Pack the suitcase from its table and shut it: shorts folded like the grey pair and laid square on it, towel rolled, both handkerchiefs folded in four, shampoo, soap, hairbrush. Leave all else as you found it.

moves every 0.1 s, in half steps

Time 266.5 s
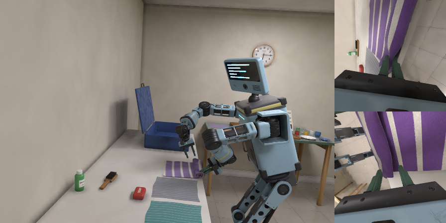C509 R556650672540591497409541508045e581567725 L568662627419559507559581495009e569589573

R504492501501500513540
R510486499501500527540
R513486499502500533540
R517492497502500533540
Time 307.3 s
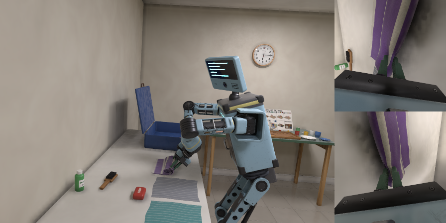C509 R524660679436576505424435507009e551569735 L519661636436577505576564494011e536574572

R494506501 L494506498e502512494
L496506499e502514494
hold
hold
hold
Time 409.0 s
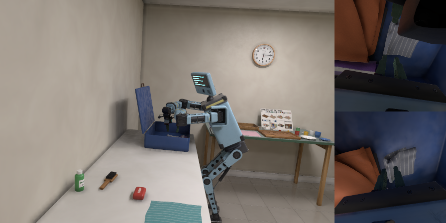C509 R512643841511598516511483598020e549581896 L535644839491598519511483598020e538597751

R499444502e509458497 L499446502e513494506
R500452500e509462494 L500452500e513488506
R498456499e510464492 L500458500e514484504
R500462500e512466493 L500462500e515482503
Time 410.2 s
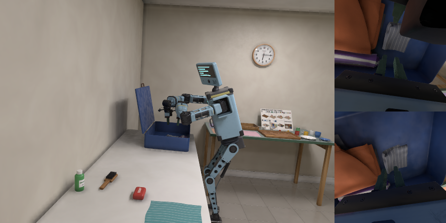C509 R512627841513598516511483598020e555565891 L535627839492598518511483598020e548594754

hold
R500492507497494501520 L509490494497508501520
R501484517494486501500 L516482487494514501500
R503474528492480502500 L522476481492522502500
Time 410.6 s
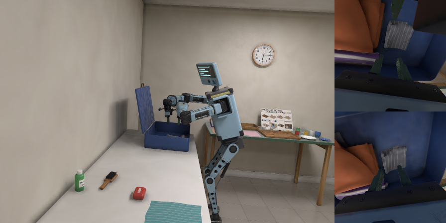C509 R512625844511598514504486599040e554564895 L538625837493598516518485597040e547592753

R504472534490474501500 L527472477489528502500
R503472536489472502500 L526470476489530502500e491460492
R503474536487472501500 L520472477489530502500e491446489
R503478536487470501500 L514476478487530501500e491444489
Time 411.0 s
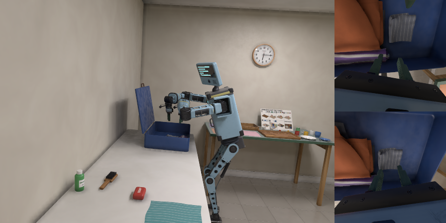C509 R513619852507599507483494598040e555560908 L543619832493599509540494591040e546584751

R503482536490470501500 L510480478487532501500e494448491
R505486535492470502500 L503484478490532501500e498464489
R507486533492470502500 L496488478494532498500
R515492534494470501500 L488494478497532498500
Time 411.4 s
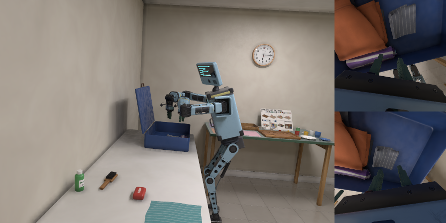C509 R514616859505600502461500592040e557559919 L543616827495600504561500579040e545576749

R523494534499468502500 L480492479497532498500
R528492533498468503500 L476492479497532498500
R532494531498468503500 L473494479497532498500
R535494531499468502500 L471494483497532498500
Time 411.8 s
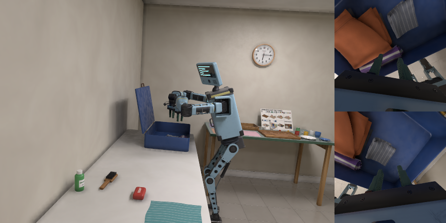C509 R520615866502600501442500581040e561558929 L538615823497600503577501564040e546575745

R534496528499466502500 L470496484497532498500
R531498526498466503500 L472498488498532499500
R527498521498468503500 L477498492498532499500
R524498518499468502500 L481498497498532499500
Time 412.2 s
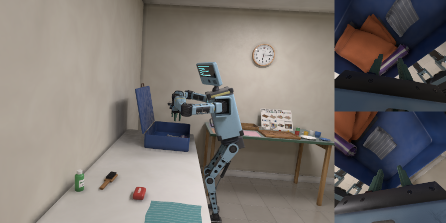C509 R528614872499600500421499561040e565558938 L532614820499600501592500540040e546574744

R518500517500468500500 L486500500498532499500
R515500517499468497500 L487500501500532500500
R514500514499468497500 L487500501500530500500
R514500514500468500500 L489500502500530500500
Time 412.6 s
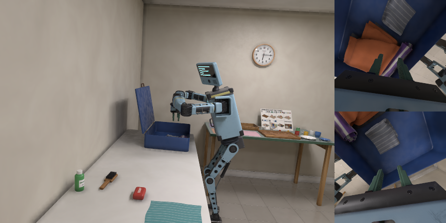C509 R531614875500600500408500540040e568559943 L529614820500600501598500517040e546574745

R513500513500466500500 L489500502500530500500
R509498511500466500500 L490500501500530500500e497492501
R509500508500468500500 L492500502500530500500e497490501
R507500504500476500500 L493498500502524501500
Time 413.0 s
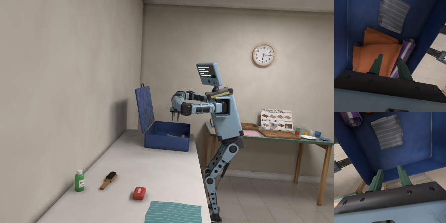C509 R533614877500600500402500519040e569560946 L527614821500600500600500497040e545573746

R505498503500482500500 L497498501502518501500
hold
hold
R500500500500500500500
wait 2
B500501500
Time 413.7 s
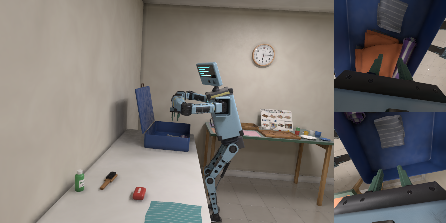C509 R534614878500600500401500511040e570560946 L527614821500600501599500489040e545573746

B500502500
R498500499 L498500499 B500503500
B500504500
B499505500
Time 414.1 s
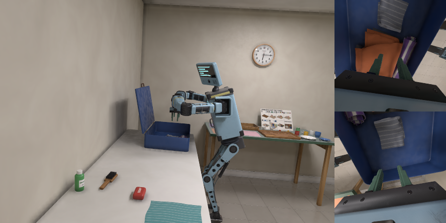C509 R533614876500600500401500511040e569560945 L526614819500600501599500489040e545573745

B499506500
B500507500
B500508500
B499509500
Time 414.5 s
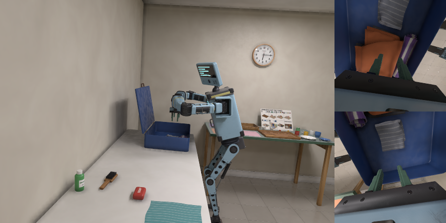C509 R533614873500600500401500511040e569560942 L526614816500600501599500489040e545573742

B499510500
B499511500
B499512500
B499514500
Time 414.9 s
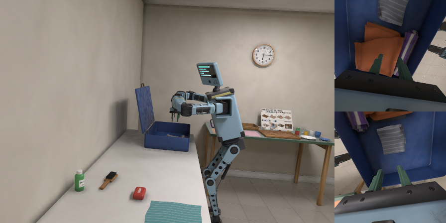C509 R533614868500600500401500511040e569560937 L526614811500600501599500489040e545573737

B499515500
B499516500
B499516500
B499517500
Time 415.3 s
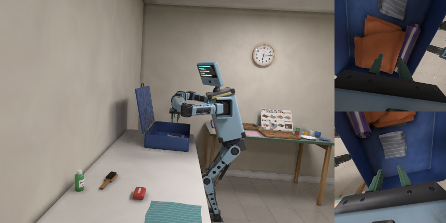C509 R533614861500600500401500511040e569560930 L526614804500600501599500489040e545573730

B499518500
B499520500
B499521499
B498522499
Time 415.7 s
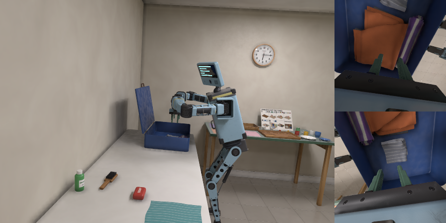C509 R532614852500600500401500511040e569560922 L525614795500600501599500489040e544573722

B498522500
B499523500
B499524500
B498525500
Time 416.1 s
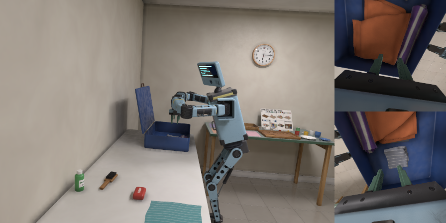C509 R532614842500600500401500511040e568560912 L525614785500600501599500489040e544573712

B498526500
B498526500
B498528500
B498528500
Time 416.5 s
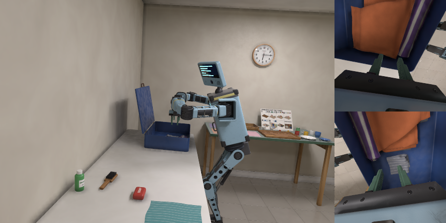C509 R532614832500600500401500511040e568560900 L525614775500600501599500489040e543573700

B498529500
B498530500
B498531500
B498531500
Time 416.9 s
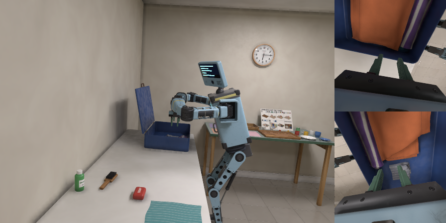C509 R531614817500600500401500511040e567560887 L524614760500600501599500489040e543573687

B498532499
B498533499
B498533500
B498534500
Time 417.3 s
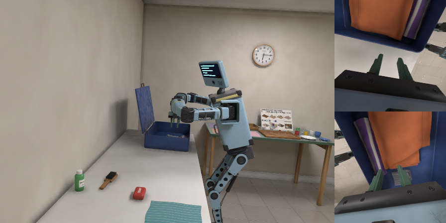C509 R530614802500600500401500511040e567560872 L523614745500600501599500489040e542573672

B497535500
B497535500
B498536500
B498537500
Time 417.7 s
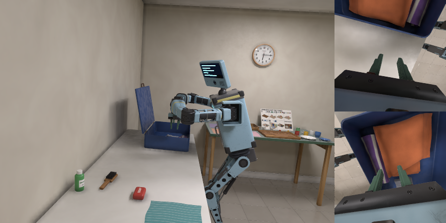C509 R530614787500600500401500511040e566560857 L523614730500600501599500489040e541573657

B498537500
B497537500
B497537499
B497538499
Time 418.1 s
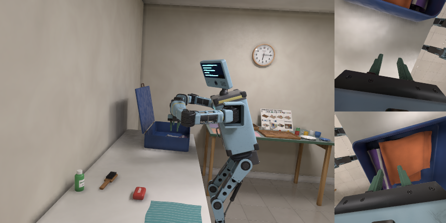C509 R529614770500600500401500511040e566560841 L522614713500600501599500489040e541573641

B498539500
B498539500
B497540500
B497540500
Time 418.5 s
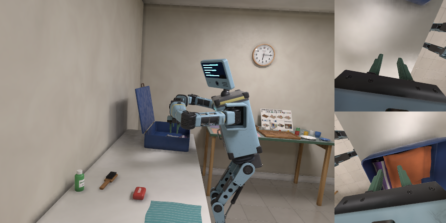C509 R528614753500600500401500511040e565560824 L521614696500600501599500489040e540573623

B497540500
B497540500
B497541500
B498541500
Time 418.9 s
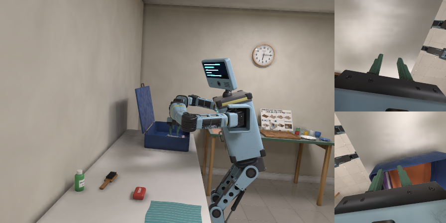C509 R528614738500600500401500511040e564560806 L520614681500600501599500489040e539573606

B498541499
B497541499
B497541500
B497541500
